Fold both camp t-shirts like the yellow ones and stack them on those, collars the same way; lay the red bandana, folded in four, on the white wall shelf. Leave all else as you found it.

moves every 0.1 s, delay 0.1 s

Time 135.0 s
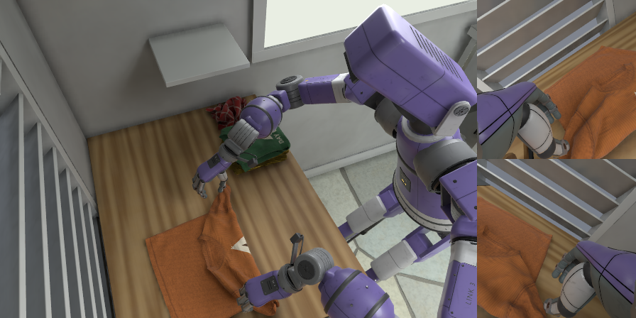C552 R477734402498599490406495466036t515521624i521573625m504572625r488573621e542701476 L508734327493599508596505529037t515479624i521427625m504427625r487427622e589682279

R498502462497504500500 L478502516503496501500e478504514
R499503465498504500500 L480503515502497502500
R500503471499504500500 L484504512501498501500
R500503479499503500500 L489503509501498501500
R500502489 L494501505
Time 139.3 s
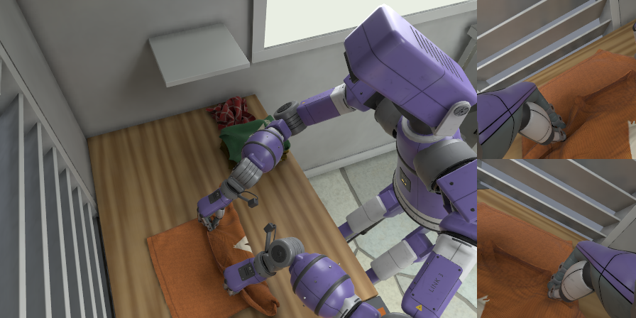C552 R477748383493599484404490474000t515540625i521549625m504547626r488547622e543710462 L495748340486599509593510536000t515463626i522450626m504451626r487453622e578692291

Rt503529486i498483492m501491495 Lt506453471i495528484m502514492
R501498500t506541474i496474486m502487492 L501499500
R502495501499500500500t508542472i496472484m502487491 L502496501500500501500t506453471
R503491502499500501500t508539474m503488492 L504491501499500502500
R505488502500500502500 L505488502499500502500m502513492
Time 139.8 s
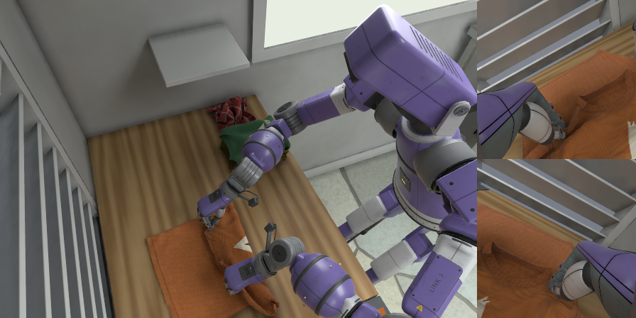C552 R478747383493598484404489474000t513548623i522549625m503546625r488547622e543710462 L496747340485598509593511536000t516461625i522450626m504454625r487453622e579692291

R505488502500500502500m502486492 L505487502
R504490502i495474485 L504490502500500501500
R503494501500500501500t508537475 L502494501
hold
Rt502495502i499503501m501504500r500504500
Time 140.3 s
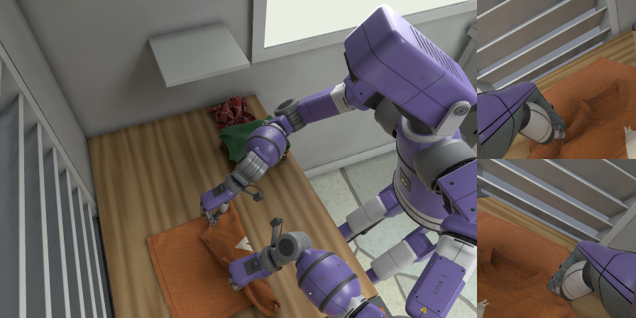C552 R480742384490598483404486474000t513548622i522548625m503547625r488547622e543710465 L498742341483598508592513536000t516461625i522449626m504454625r487453622e580691289

hold
hold
Rt501507497i499493497m500499499
Rt501509496i499492497
Rt501505498i500494498
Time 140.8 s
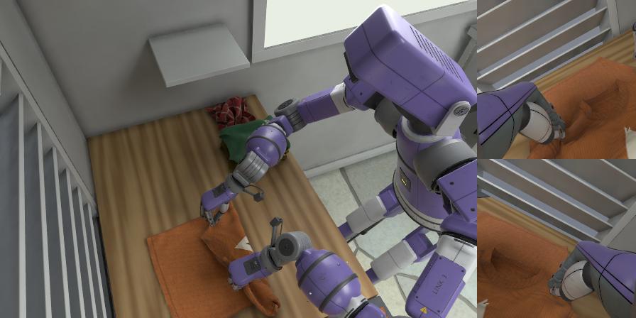C552 R480742384490598484404486474000t514546623i522552626m504550625r488551622e543710465 L498742341483598508592513536000t516461625i522449626m504454625r487453622e580691289

Rt501499500i500498499m499501500
Rt500498500
hold
Rt500500499
R503497501 L503497501500500501500
R506493502499500501500 L507493502499500501500
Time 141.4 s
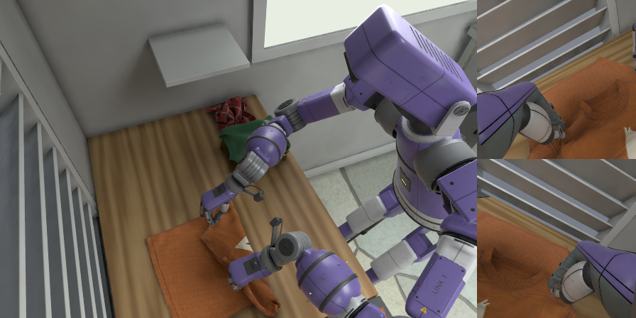C552 R480742384490598484404486474000t514545622i522552626m503550625r488551622e543709465 L498742341482598508592513536000t516461625i522449626m504454625r487453622e580691289

R511488505 L511488504499500501500
R515484506500500502500 L514484506499500502500e503494494
R514485505500500502500 L514485505499500502500e502493495
R511488504 L512488504
R506493503 L507493502
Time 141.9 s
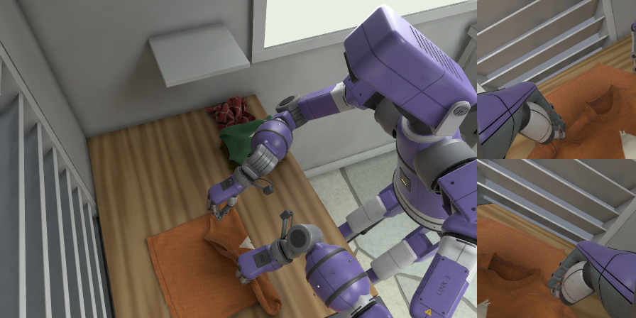C552 R486735386487598483405483474000t514544622i522552626m503550625r488551622e545709469 L504735343479598507592517535000t516461625i522449626m504454625r487453622e581689287

L502497501500500500500
R500500500500500500500
hold
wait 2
R498500499t500498501i501501501m500502501r500503500
R496500497500501499500t500486502i502512502m500512502r499512501
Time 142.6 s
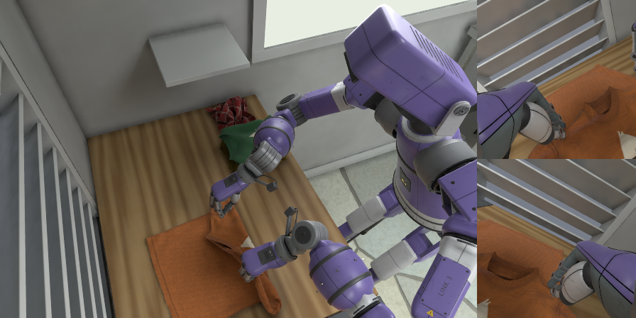C552 R487733387487598483405483475000t514544622i522552626m503550625r488551622e545708470 L505733344479598507592517535000t516461625i522449626m504454625r487453622e581688287

R494501495501501498500t500474501i501522501m500520501r500518501
R493501494502501498500t500474500i500522500m501519500r500518500
R492501494502501498500i499518499m501516499r501511499
R492502493501501498500t501493500i498508498r500510499
R491503494501502498500
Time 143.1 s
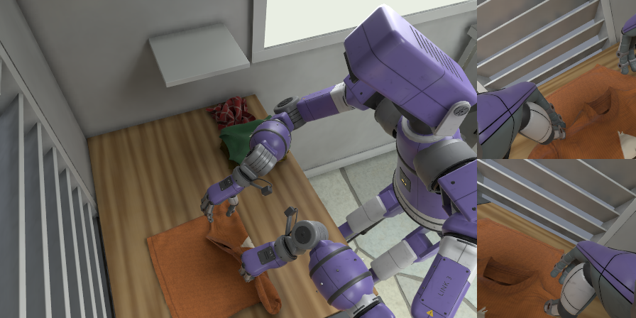C552 R484734384490598485404487476043t514517624i523577628m504573626r488572622e543708465 L505733344479598507592517535000t516461625i522449626m504454625r487453622e581688287

R492503494501502498500t501500501i499499499
R493504494501501498500r500501500
R494505493500501498500t500501500
R494506494500501498500i499499499
R495506494500501498500t500501500
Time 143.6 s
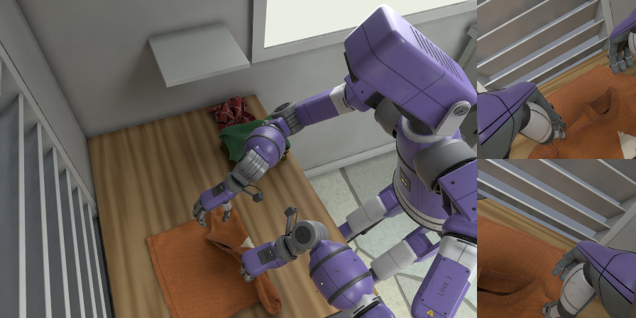C552 R480736381494599486403491478047t515516624i521578626m504578625r487578622e540708458 L505733344479598507592517535000t516461625i522449626m504454625r487453622e581688287

R496505495
R497504497
R499506499
R500508499
R500511499
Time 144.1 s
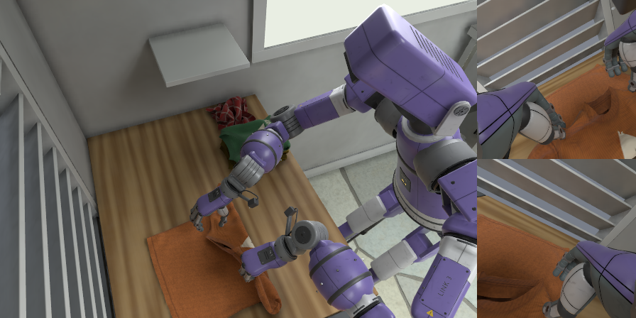C552 R478740379496599486402493479046t515516624i521577625m504578625r487578622e540709456 L505733344479598507592517535000t516461625i522449626m504454625r487453622e581688287

R500514500e502501501
R500516500
R500515500
R501513500
R500509500
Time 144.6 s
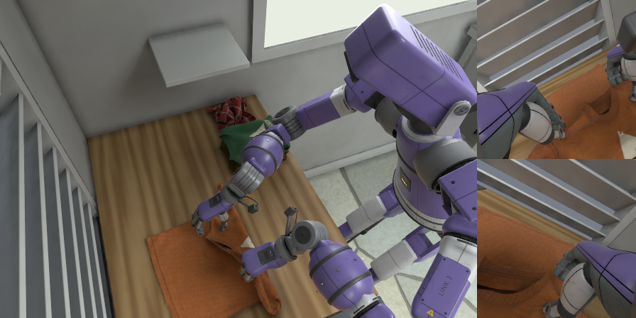C552 R478746379496599486402493479046t515516624i521577625m504578625r487578622e541711456 L505733344479598507592517535000t516461625i522449626m504454625r487453622e581688287

L500500500
hold
Rt501500500
hold
Rt501502500i500498500m500497500r500497500
R501501501t500505500i500496500m500495500r500495500
R503501501i500496500m500495500r500495500
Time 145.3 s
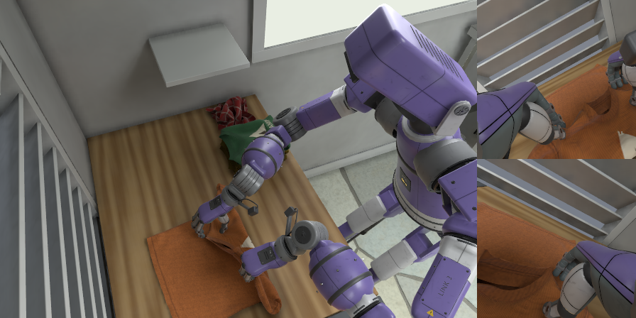C552 R478749379496599486402493479044t515517624i521576625m504576625r487576622e542711456 L505733344479598507592517535000t516461625i522449626m504454625r487453622e581688287

R504501500t500504500i500496500m500495500r500495500
R503501500t500504500i500496500m500495500r500495500
R503501500t500503500i500496500m500495500r500495500
R503501501t500503500i500496500m500495500r500495500
R503500501t500503500i500496500m500495500r500495500
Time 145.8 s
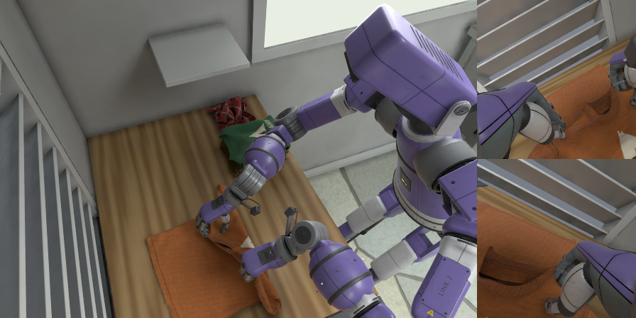C552 R480749379496599486402493479031t515523624i521570625m504568625r487569622e543712457 L505733344479598507592517535000t516461625i522449626m504454625r487453622e581688287

R503500500t500503500i500496500m500495499r500495500
R504501500t500503500i500496500m500494499r500495500
R504501501t500503500i500496500m500495500r500495500
R503500501t500503500i500496500m500496500r500495500
R503500501t500503500i500496500m500496500r500495500
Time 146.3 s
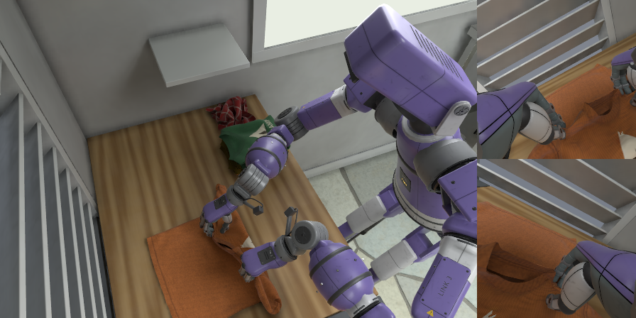C552 R482749379495599486403493479017t515530624i521563625m504560625r487560622e544712458 L505733344479598507592517535000t516461625i522449626m504454625r487453622e581688287

R503500501t500503500i501496500m500495500r500495500
R503500501t500503500i501495500m500495500r500495500
R502500501t500503501i500495500m500495500r500495500
Rt500503501i500495500m500495500r500495500
Rt500504500i500494500m500495500r500495500
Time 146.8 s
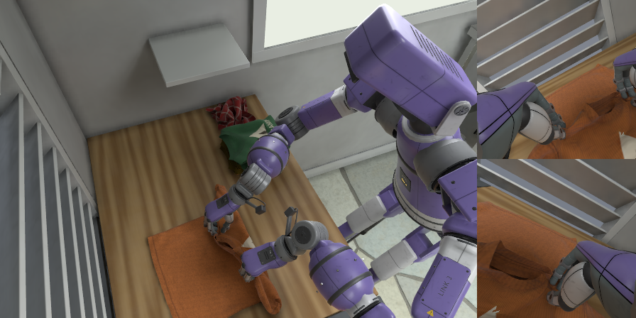C552 R483749380495599486402493479006t515534624i521557626m504553626r487552622e544713459 L505733344479598507592517535000t516461625i522449626m504454625r487453622e581688287

Rt500506500i500494500m500494500r500496500
Rt500507499i500493499
R500501500t500508499i500493498
Rt500510497i499494497m501495497
R501499501t502527489i498485494m501490495
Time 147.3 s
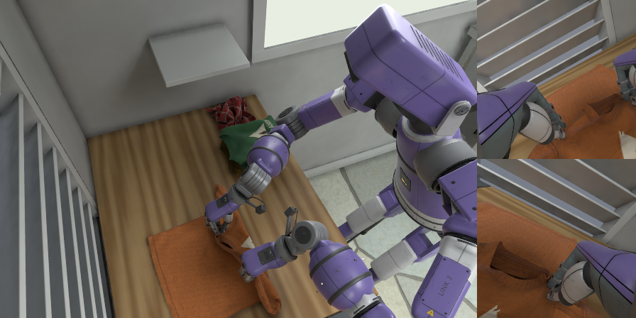C552 R483748380495599486402493479000t515536625i522551626m503550627r487547622e544712459 L505733344479598507592517535000t516461625i522449626m504454625r487453622e581688287

R502495502t505542478i497476488m502486492
R503490503500499502500t507545472i495472485m502485491
R504485504500499503500t507542473
R505484505499499503500t507542473i495471484
R504486504499499502500m502484490
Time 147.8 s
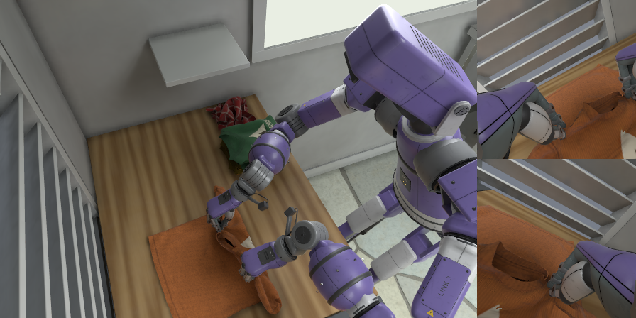C552 R485744381493599486403490478000t514542624i522551626m504549626r487547622e544712461 L505733344479598507592517535000t516461625i522449626m504454625r487453622e581688287

R502492503
R501496501500500501500
R500499500
hold
hold
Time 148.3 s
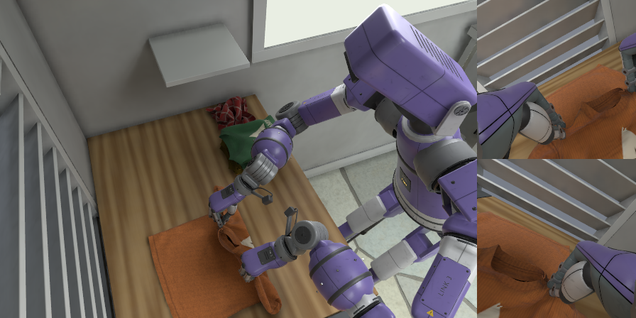C552 R486740382491599486403488478000t514542624i522551626m503549626r487547622e545711463 L505733344479598507592517535000t516461625i522449626m504454625r487453622e581688287

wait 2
R503496501500499501500 L502498501500500501500
R507491502499498502500 L505496501499501502500
R513486505499497504500e503496514 L508495502499501503500
R517483507498497506500e505496518 L512495504499501503500
R520485508498496507500 L515496505498502504500
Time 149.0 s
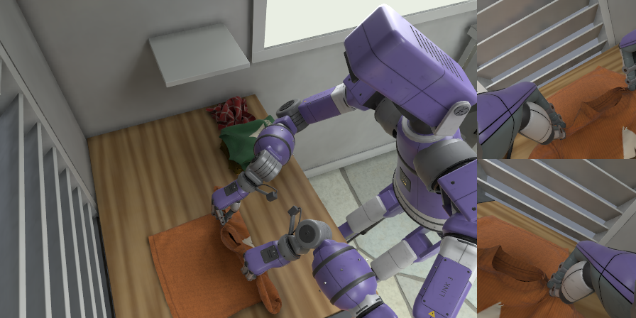C552 R489737383488598484404484475000t514542624i522551626m503549626r487547622e545710466 L507732345477597506592520534000t516461625i522449626m504454625r487453622e583688286

R522488509498495508500 L518497505498502506500
R523495509497495508500 L520500505498502507500
R525500509497496509500 L522503507497502507500
R526504509497496509500 L524506508497501508500e511510500
R525506509497495508500 L524507508497501508500
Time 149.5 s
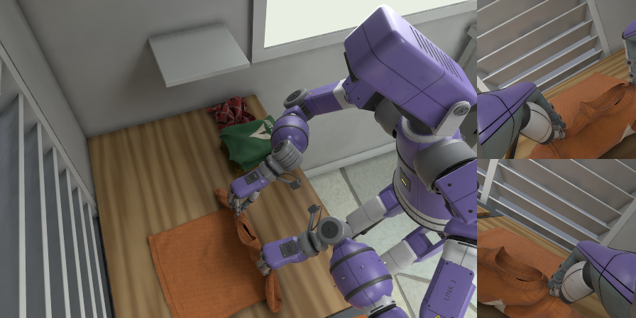C552 R500732388474594478410468469000t514543624i522551626m503549626r487547622e554710478 L517731347466594503590531530000t516461625i522449626m504454625r487453622e588692284

R525508509497496508500 L524509508497502508500
R524509509496496508500 L524511508497502509500
R523511508496497508500e524497519 L523513507497501509500
R521515508496497508500e525498516 L521516508498501509500
R519517507497497507500e527501512 L519517507498501508500
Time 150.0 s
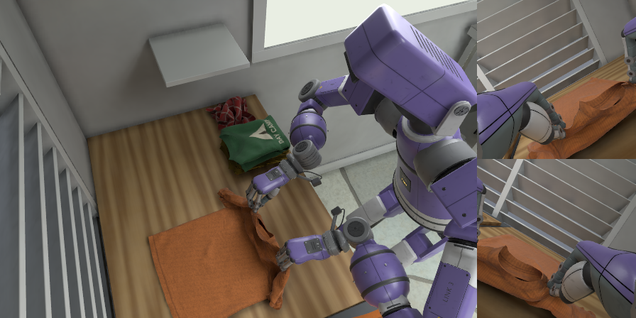C552 R513736392461587470419453465000t514543624i522551626m503549627r487547622e568710490 L530736351451587499584547526000t516461625i522449626m504454625r487453622e596699286

R518518507497498507500e527501509 L519518507498501507500
R520518507497499506500e525501507 L520517507498501506500
R521516507 L520515508499501504500
R517511506499500502500 L516511507499500502500i495530483
R512507505 L512507505e503505504
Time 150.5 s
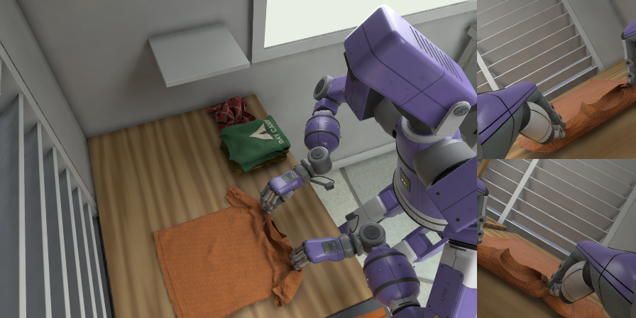C552 R525745396453581464426442466000t514543624i522551626m503549627r487547622e583710495 L541745356441581498578558522000t516460625i522449626m504454625r487453622e603708290

R506503503 L506504502500500500500e500501501
L501501500
hold
hold
hold
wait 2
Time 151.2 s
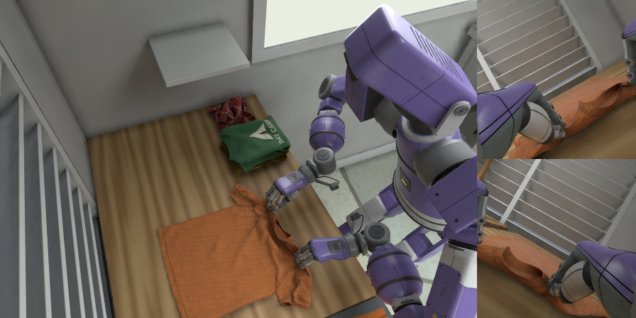C552 R527746397452580464427441466000t514543624i522551626m503549627r487547622e585709496 L543746357440580497578559522000t516460625i522449626m504454625r487453622e603709290

R500501500502500496500t507541474 L501500500501500496500t506455472
R501501500504500491500t505531482i497480489m502491493r500504500 L502501501503500491500t504465480i497521489m501506495r500495500
R502501500505500490500t502507495i498500498m501505497r500512501 L503501501503500489500t501489494i499500498m500492499r499486501
R502500500505500490500t501486501i499513500m500515499r500515500 L503500501503500489500t499510499i499487499m500484500r500483500
R502501500506500489500t500481502i499517500m498515499r500516500 L502500501503500489500t499515500i499483500m501481501
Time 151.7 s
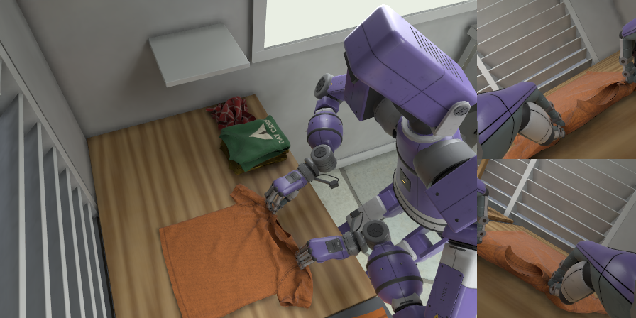C552 R528747397464588470419454463000t515542622i521556626m505557625r487558622e580708496 L545747357453588501586545525000t515459623i521444625m504445624r487441622e603707289

R502501500505500489500t500480502i500514499m499513500r500509499 L502500501503500489500t500518501i499485499m501484501r501491499e493493497
R502501500505500490500t500491500i500505499m500505500r500505500 L502500501503500489500t500508501i500494500m500493501
R502500500505500490500t500498500r500502500 L502501501503500489500i500501500m500499500r500497500
R501500499504500491500t500502500m500499500 L501501501503500490500t500499500
R500500500504500491500 L500500502503500491500t500499500
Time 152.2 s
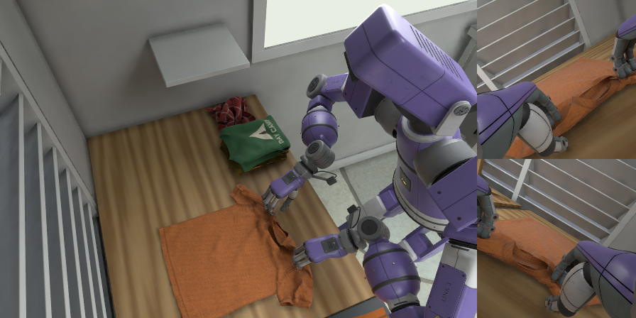C552 R530748398480595477413473460028t515525624i521568625m504568625r487568622e574708494 L546748358470595506592527527028t515475624i521432625m504432625r488432621e600704288

R500500500505500489500t500501500 L501499503503500489500
R501499500507499486500i500499501 L502499503504501485500
R503499501507499485500 L503500503505501484500e488490497
R504500501507499485500 L503500504505501484500
R505501502508499484500i500499500e480498489 L504499504504501483500
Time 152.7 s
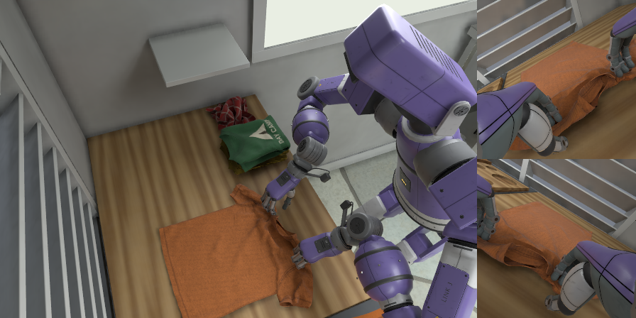C552 R532748398504599488410498457026t515526624i521567626m504568625r487568622e566708490 L548748360495599513596502527026t515474624i521433625m504432625r488432622e596701287

R505500502508499485500e481498488 L505499504504501483500
R508500503508499485500e484500489 L507500505505501484500
R510500503507498485500 L508500505505501484500
R511499504508498485500 L509498505504502484500
R511497504508497486500 L508497505504502484500
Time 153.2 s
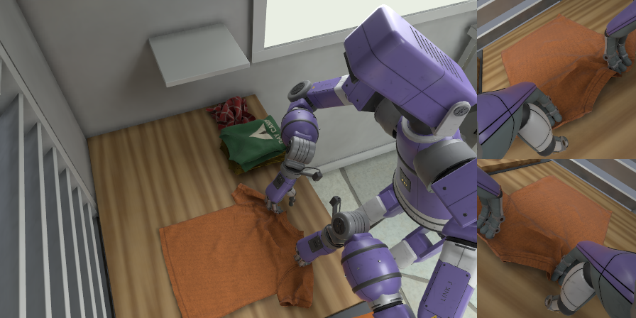C552 R537747400532595503415530457026t515526624i521567626m504567625r487568622e556708484 L553747363525594521592470524026t515474624i521433625m504432625r488432622e591698287

R506491503506496488500 L504491503503503487500
R500484501504495491500 L499484500502504491500
R494480500503496496500 L494480498501504496500
R490480500501496500500 L490480497500504499500
R486480499499496503500 L487480495499504503500e491486498
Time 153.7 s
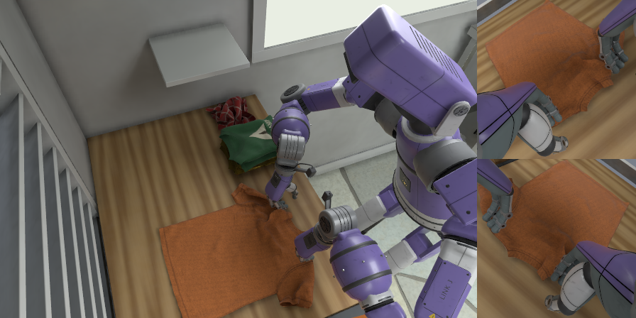C552 R537739402545588514425546453026t515526624i521567626m504567625r487568622e548705478 L553739363542588522587454516026t515474624i521433625m504432625r488432622e585693287

R483483499497497505500 L485483494498504506500e493486497
R481485499496497507500 L482485493498503508500
R481488499496497508500 L482488493498503508500
R484491499496498507500 L485490494498502507500
R488493499497499505500 L489494496499501506500
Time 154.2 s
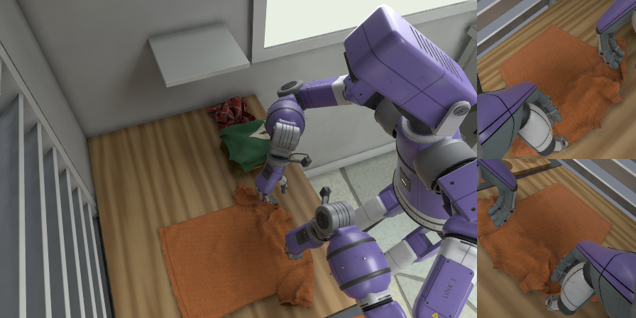C552 R528732401534593511423535447026t515526624i521567626m504567625r487568622e546702479 L544732360533593517593465512026t515474624i521433625m504432625r488432622e583688286

R494496500 L495497498
R498499500499499501500
L500500500
R500501500500500500500
hold
R501503503500497501500 L504503499499501501500
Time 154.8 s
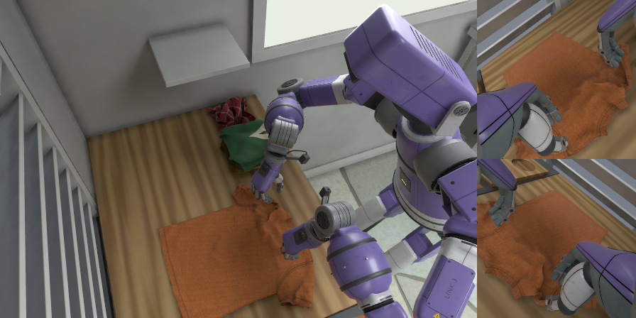C552 R526730401531595509422531445026t515526624i521567626m504567625r487568622e546701480 L542730359529594516594469512026t515474624i521433625m504432625r488432622e583687285

R502507508500494502500 L509507499
R503512513500490503500 L514512498499501501500
R503516515500487503500 L517516497498501502500
R503518514499488503500 L517518497498501502500
R502520513499489502500 L516520498498501501500
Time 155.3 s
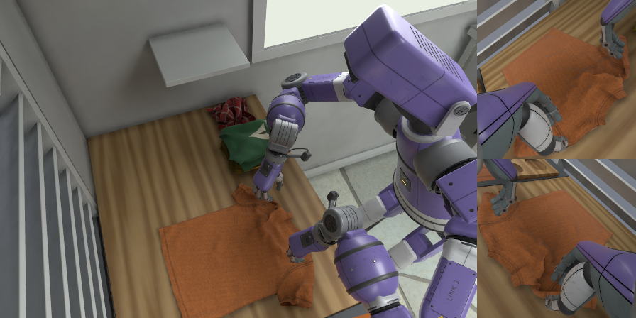C552 R527735406526596513430528435026t515526624i521567626m504567625r487568622e550699487 L547735358527595514595471511026t515474624i521433625m504432625r488432622e587689284

R501521510500492501500 L514522498498501500500
R501522507500494501500 L510523498
R501518504 L507519499499501500500
R500512502500499500500 L504513500
R500507501 L502508500e500500501
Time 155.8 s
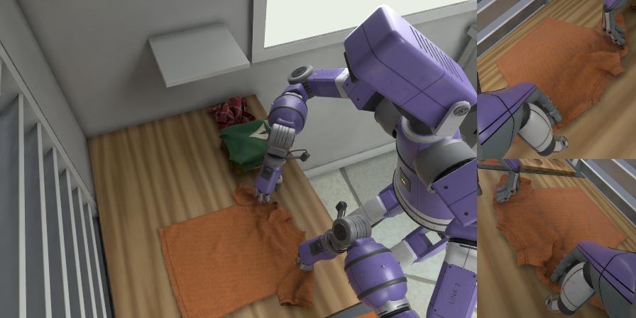C552 R527747411521596516439526425026t515526624i521567626m504567625r487568622e556698493 L554747357527596510596472510026t515474624i521433625m504432625r488432622e594695283

R500503500
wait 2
Ri500501500m500501501
Li501499500m499500501
R501500502
R502500503500501500500 L501500498
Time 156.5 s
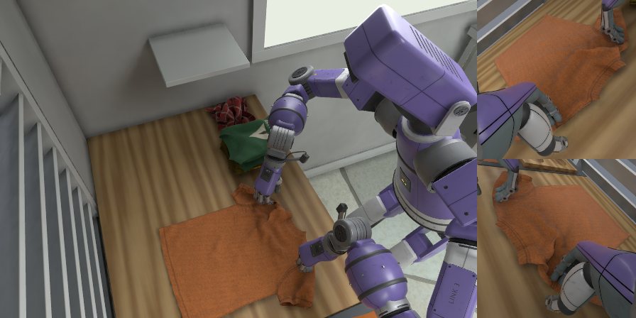C552 R527748411522596516439526425025t515526624i521567626m504567625r487568622e556698493 L555748357526596510596473510026t515474624i521433625m504433625r488432622e594694283

R503501505500503500500i500501499 L502500497m500499501
R503500507500503500500 L502501496
R504500508500503500500 L503501496
R504501508500504500500 L503501496
R504501508500504499500i500499501 L503501496i499499500m500498500
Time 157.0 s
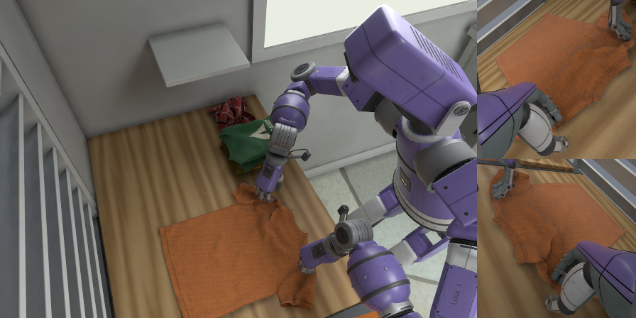C552 R529748414522596514435526428026t515526624i521568625m504568626r487568622e559696496 L556748355526596510596473510026t515474624i522433625m504434625r488432622e596693282

R504500508500503499500 L502501496
R503500507500502500500 L502501497
R502501505500502500500 L501500498m500498501
R501501502 L501500499
Li500500501
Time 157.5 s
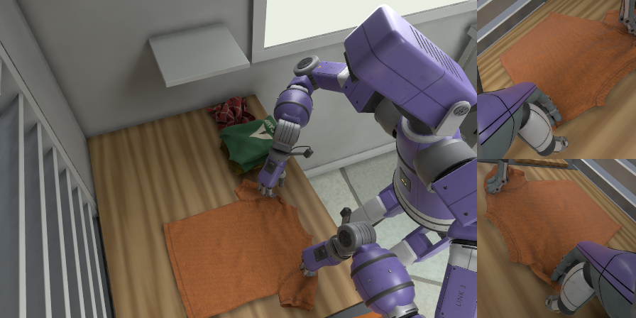C552 R531748418523596513432526431026t515526624i521567626m504568626r487568622e561693499 L557748353526596510596473510026t515474624i521432625m504433625r488432622e597692281

Rm500500499
Li500501500
Ri500500499
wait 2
R499491500t500498500i500502500m500502501r500502500 L498492499500501500500t500501500i501499500m500498500r500499500
R497482499t500494500i500507500m500507501r500506500 L494482499499503500500t500504500i501494500m500493500r500495500
R494476496500500501500i500506500m500506500r500505500 L486474498499506501500i500495500m500495500
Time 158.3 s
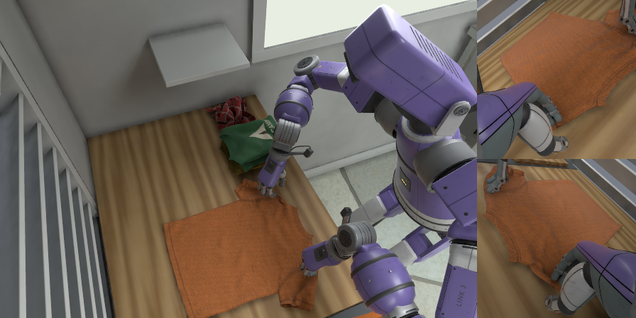C552 R530745418523596513432526431028t515525624i521569625m504569625r487569622e560692499 L556746353527596510596473509028t515475624i521432625m504431626r488431622e596691280

R493474493499500502500m500503500 L477470497499509502500t500503500m500498500r500497500
R494478489498499503500i500500501 L469472495498510504500
R497483485497498505500 L464476495497511506500e483483501
R498487482497497506500 L461482495497511508500e485486502
R498489480497498506500 L460487494497510508500e488490502
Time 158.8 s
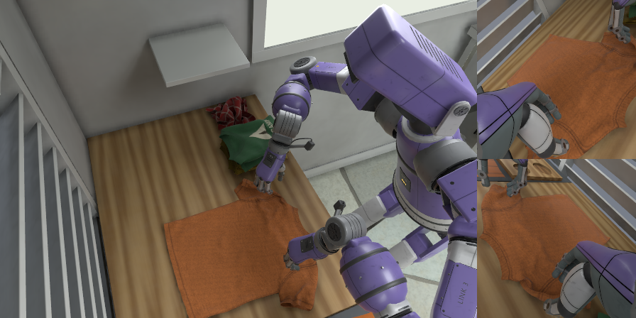C552 R528735413518598511432520430038t515521624i521573626m504573625r487573622e556692497 L543733351522598502597478494035t515478624i521428625m504427625r487427622e590684280

R497492478497498505500 L459493493499509507500e491494503
R496494475497498504500 L457497493500509506500e491496504
R496496474498499503500 L458500493501508506500e491498505
R497497472498499503500 L458501493501508506500
R497497470498499503500 L458501493501508505500
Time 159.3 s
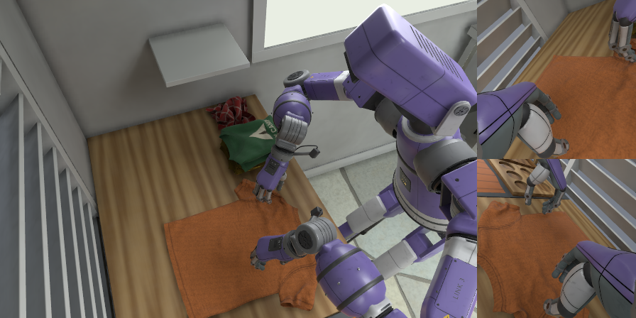C552 R525730399509599506433510427037t515520624i521573626m504573625r487573622e549702483 L517729347509600498597491476035t515478624i521428625m504427625r487427622e582680283

R497497468499499503500 L458501493502507504500
R497498467499499502500 L458502493502507504500
R498498467499499502500e487508468 L460503493501506504500
R498499471499499502500e489505473 L466502495501505504500
R498500480 L477501496501503503500
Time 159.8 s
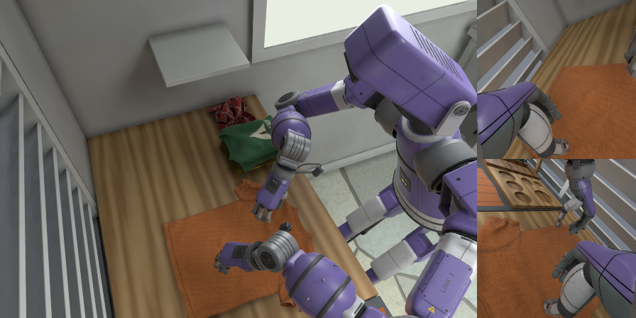C552 R524729382504600505434506425037t515520624i521573626m504573625r487573622e543707469 L496730344502600499593497464035t515478624i521428625m504427625r487427622e576680287

R500500490 L488501498
hold
R500500500
hold
hold
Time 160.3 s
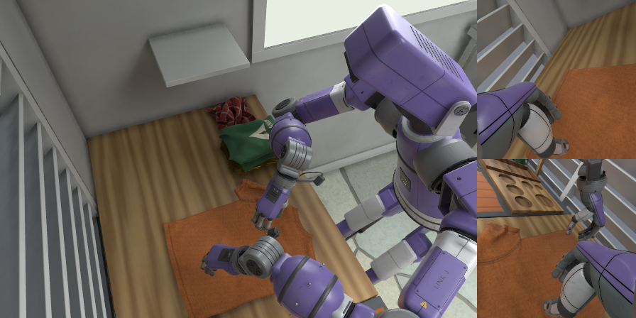C552 R523729377503600504434505425037t515520624i521573626m504573625r487573622e541708463 L490730343500600500592500461035t515478624i521428625m504427625r487427622e573681290

B501496494
L500500500 B504488484
B507480473
B508474465
B509470460
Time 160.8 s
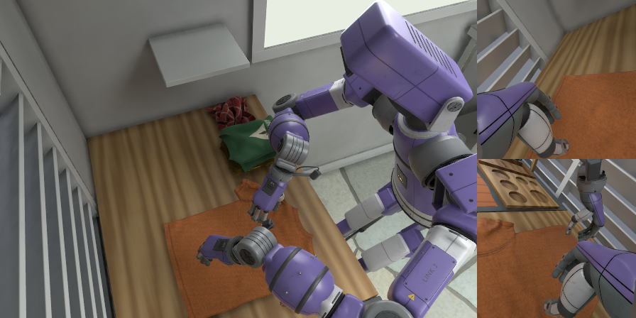C552 R519729388504600504430505429037t515520624i521573626m504573625r487573622e542708476 L483730356500600500590500456035t515478624i521428625m504427625r487427622e561681300

B509469457
B509471459
L500500500500501500500 B508474464
B506480474
B504488483
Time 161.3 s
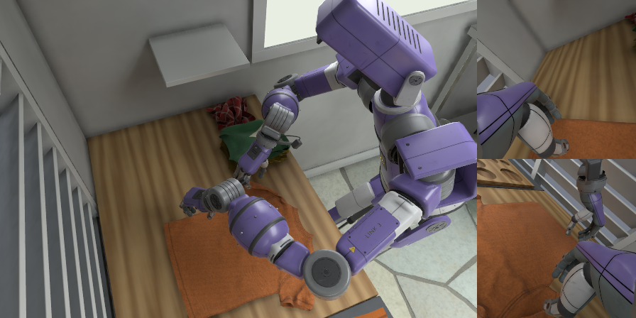C552 R510729418504600503420505440037t515520624i521573626m504573625r487573622e546708500 L470730391500600500582500443035t515478624i521428625m504427625r487427622e540681324

hold
hold
R501501497500501501500 L495501493500501500500 B500500500
R501502497499501501500 L489502490500502500500
R501505497499502501500 L483503487500503500500
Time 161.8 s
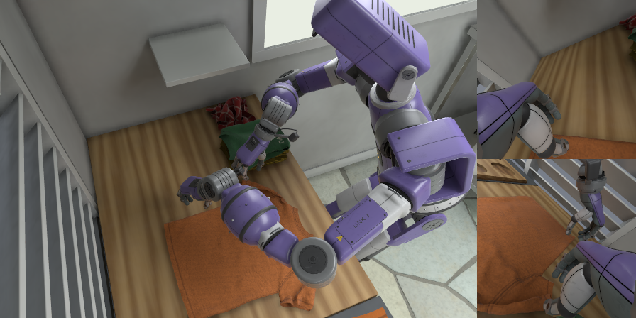C552 R510729421504600503419505442037t515520624i521573626m504573625r487573622e547709502 L468731394500600500580500440035t515478624i521428625m504427625r487427622e538680326

R501508494499502502500 L479506482500504500500
R501511493499502503500 L476509478500504500500
R500514496499502502500 L476512481500504500500
R499518499499501501500 L477516484500505501500
R498521500 L480520488500505501500
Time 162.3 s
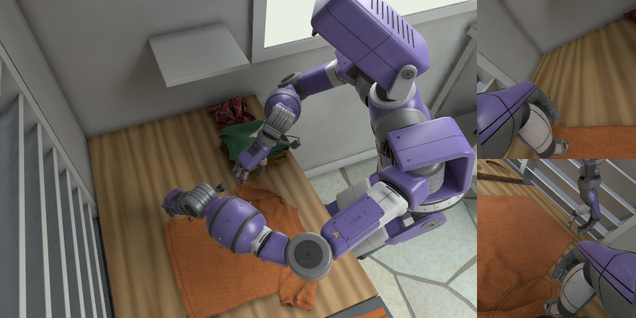C552 R510734419501600501417501445037t515520624i521573626m504573625r487573622e549711500 L457735386501600500576500435035t515478624i521428625m504427625r487427622e536681329

R498519501 L485519492500503500500
R499516502 L490515496500502500500
R499508502 L496508498
L499503499
R500500500 L500500500
